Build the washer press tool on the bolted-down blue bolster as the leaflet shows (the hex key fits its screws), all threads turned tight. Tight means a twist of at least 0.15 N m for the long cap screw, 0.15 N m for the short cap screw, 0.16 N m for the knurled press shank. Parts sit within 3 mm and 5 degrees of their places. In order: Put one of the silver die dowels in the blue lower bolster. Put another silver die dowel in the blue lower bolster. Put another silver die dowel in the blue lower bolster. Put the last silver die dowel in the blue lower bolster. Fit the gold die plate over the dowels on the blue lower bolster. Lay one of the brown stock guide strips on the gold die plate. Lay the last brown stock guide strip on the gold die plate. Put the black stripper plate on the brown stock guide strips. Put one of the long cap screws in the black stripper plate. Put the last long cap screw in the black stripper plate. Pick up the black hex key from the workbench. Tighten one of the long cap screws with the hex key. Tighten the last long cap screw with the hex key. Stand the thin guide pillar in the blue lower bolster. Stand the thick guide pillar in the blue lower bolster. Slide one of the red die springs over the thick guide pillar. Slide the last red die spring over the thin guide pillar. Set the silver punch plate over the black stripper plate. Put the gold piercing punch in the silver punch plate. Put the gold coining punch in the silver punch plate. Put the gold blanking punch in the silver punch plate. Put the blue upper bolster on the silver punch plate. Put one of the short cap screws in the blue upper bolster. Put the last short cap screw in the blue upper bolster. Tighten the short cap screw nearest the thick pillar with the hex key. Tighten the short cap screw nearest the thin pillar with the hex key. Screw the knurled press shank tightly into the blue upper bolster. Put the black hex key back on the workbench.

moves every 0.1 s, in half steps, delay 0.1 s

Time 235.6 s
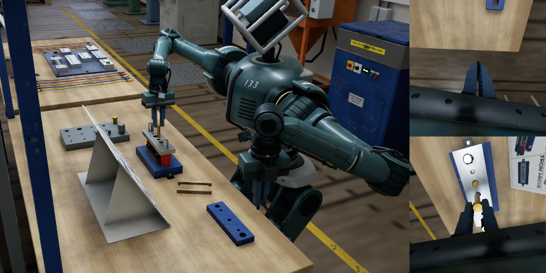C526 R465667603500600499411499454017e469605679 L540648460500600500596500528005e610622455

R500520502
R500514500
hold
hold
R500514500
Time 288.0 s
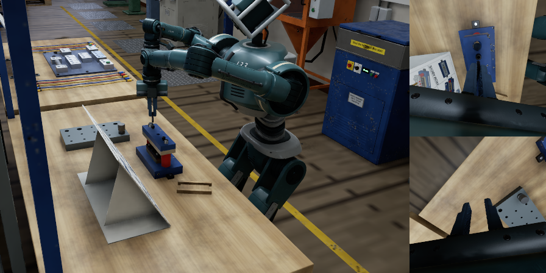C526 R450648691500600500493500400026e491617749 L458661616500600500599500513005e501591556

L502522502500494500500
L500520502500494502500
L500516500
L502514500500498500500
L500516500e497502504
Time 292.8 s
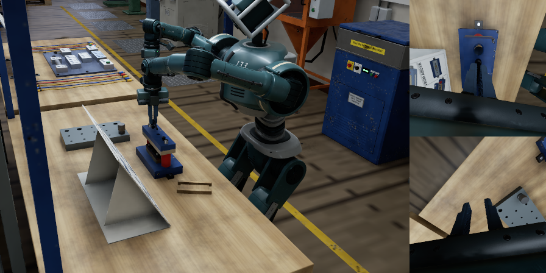C526 R450648691500600500493500400026e491616749 L459668617500600501596500527005e500592556

hold
hold
hold
L500498502
L496498514
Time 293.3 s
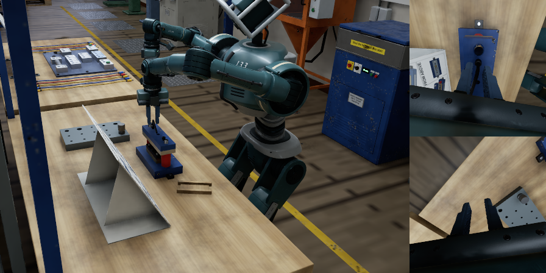C526 R450648691501600500493500400026e491616749 L459668617500600500596500527019e500592557

L492496529
L495498542
L502498543500500500481
L526500530
L549500510
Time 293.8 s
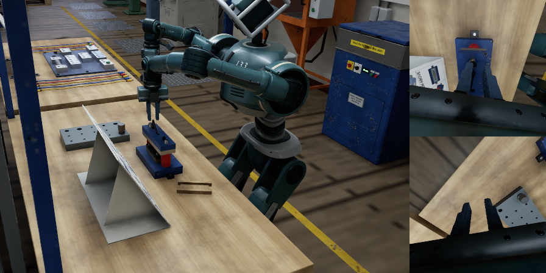C526 R450648691501600500493500400026e491616749 L460668625500600500596500527011e499593563

L553500469
L540498429
L499500413
L456502422
L423502460
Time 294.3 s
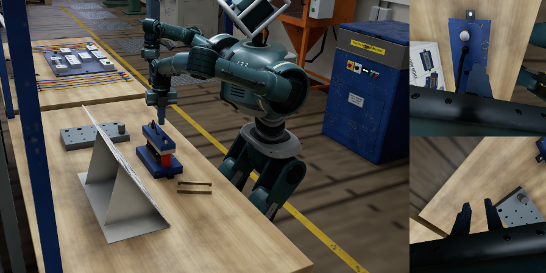C526 R450648691500600500493500400026e491616749 L463668610500600500596500527000e503591549

L411502502
L429502549e470524577
L459500579
L509498588
L551500575
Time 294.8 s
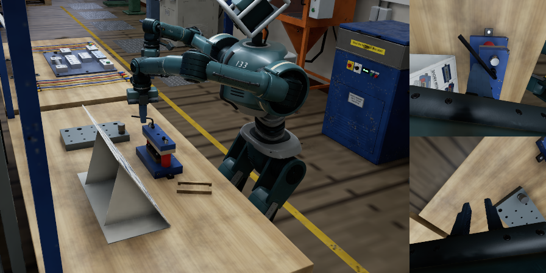C526 R450648691501600500493500400026e491616749 L451668622501600500596499527000e497596565

L580500533
L588500489
L568500444
L533500416
L483500413
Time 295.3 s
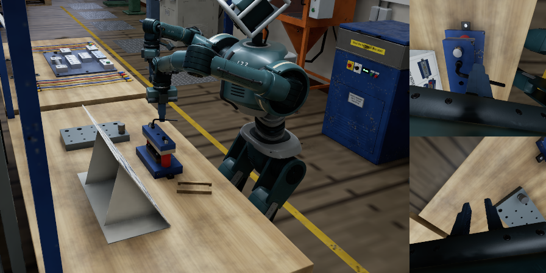C526 R450648691501600500493500400026e491616749 L467668617499600500596501527000e502589553

L442502432
L417502475
L411502519
L439500563e473520581
L476500588
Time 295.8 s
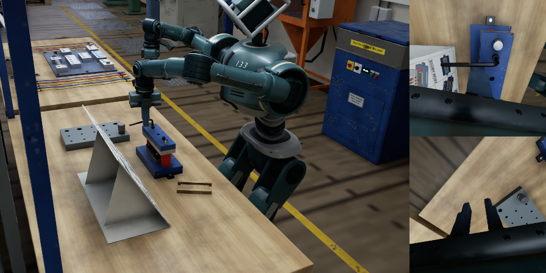C526 R450648691501600500493500400026e491616749 L450668614501600500596499527000e498596559

L525500586
L566500563
L587500515
L585500471
L553500432
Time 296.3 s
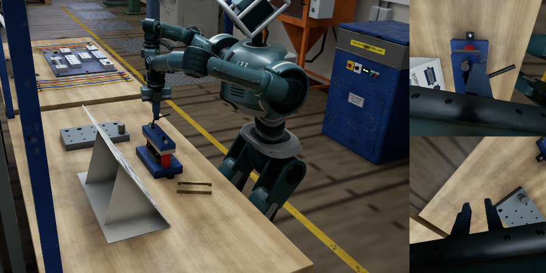C526 R450648691501600500493500400026e491616749 L465668624500600500596501527000e500591561

L516500411
L466500419
L429502444
L412502493
L418502538
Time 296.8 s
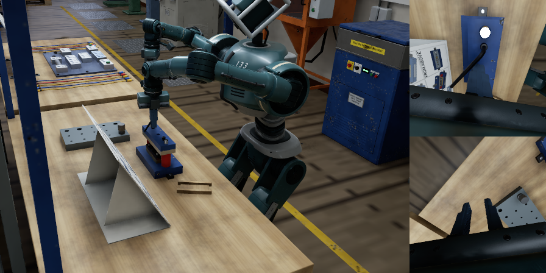C526 R450648691500600500493500400026e491616749 L455668609500600500596500528000e501594552

L452500574e475518583
L494500592e483504581
R500500500 L542500578
L576498548
L587498499
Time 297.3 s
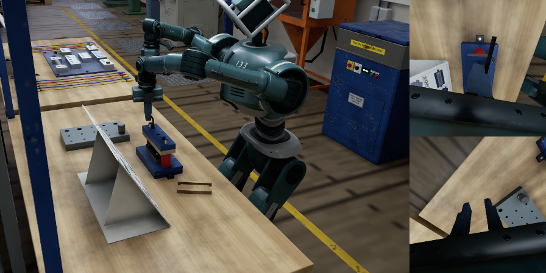C526 R450648691501600500493500400026e491616749 L458668627500600500596500527000e498594566

L577500454
L541502421
L498500411
L451502429
L419502459
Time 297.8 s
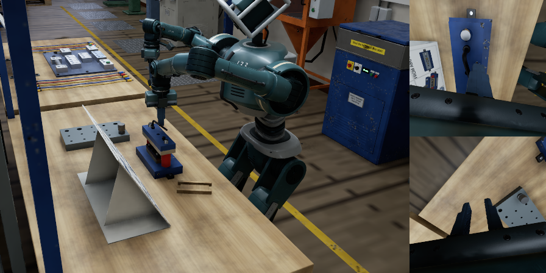C526 R450648691500600500493500400026e491616749 L463668610500600500596500527000e503591549

L414502509
L428500553
L467500582
L510500592e489498571
L558500568
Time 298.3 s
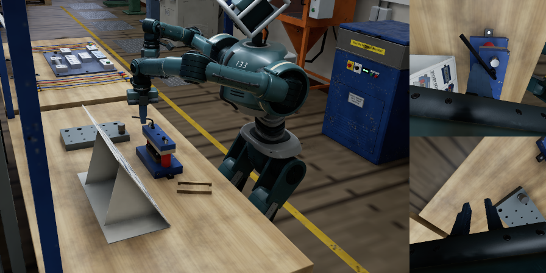C526 R450648691501600500493500400026e491616749 L451669623501600500596499527000e497597565

L586500534
L583498481
L566500440
L523500414
L483502411
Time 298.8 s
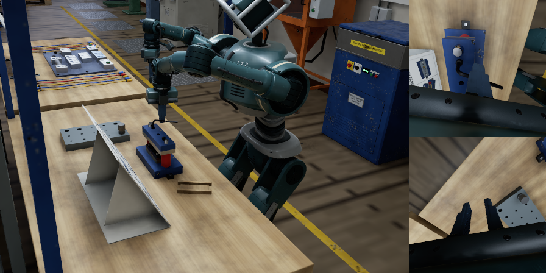C526 R450648691501600500493500400026e491616749 L467669616499600500596501527000e502589553

L458502436
L452502465
L466500485
hold
hold
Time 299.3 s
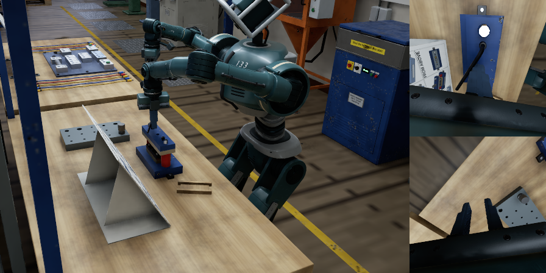C526 R450648691500600500493500400026e491616749 L460669608501600501596499527000e502593549

hold
L503494494
L512488498
L514472502500500502500e510474499
L507464509500508500526
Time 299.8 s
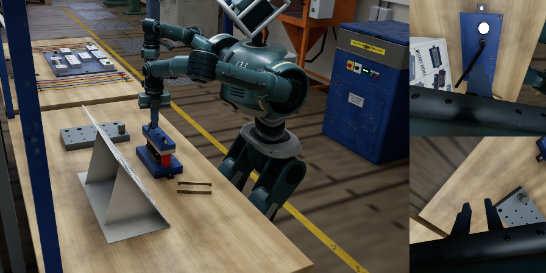C526 R450648691501600500493500400026e491616749 L462666608500600501596500527000e504590548

L493474521504528501500
L483494534508548501500
L479504536508554501500
L484504532506546501500
L489502519504528501500
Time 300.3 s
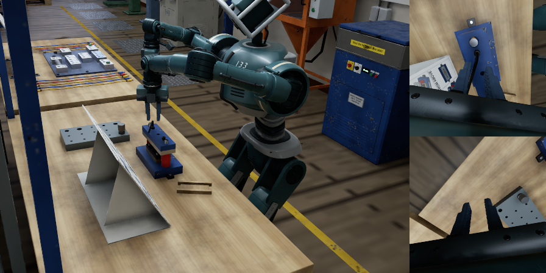C526 R450648691501600500493500400026e491616749 L459663615501600505600500491026e501593552

L495500507
hold
hold
hold
L502510500500490500500
L502520500500482500500
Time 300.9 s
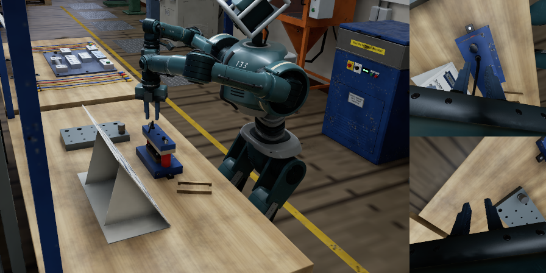C526 R450648691500600500493500400026e491616749 L458664616501600506599500489026e501594552

L500526500500486500500
L500526500
L500518500
hold
hold
